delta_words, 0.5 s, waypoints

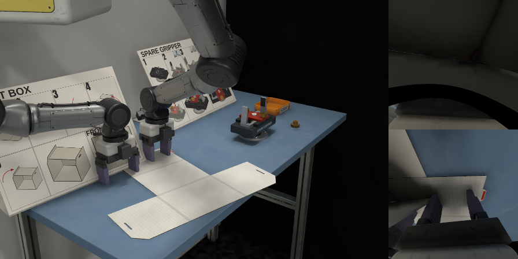R -112 567 1194, -1 100 -4, 69 4 72, 53. L -209 568 1074, 3 100 -1, 71 -1 71, 90. Base. Camera 584, 0 38 93, 100 0 0

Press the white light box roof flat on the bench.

R down 19 near 14 tipnear 3 cw 1 tipright 1 open 15 L right 1 down 14 near 2 tipnear 3 cw 1 tipleft 1 open 4 B500500500
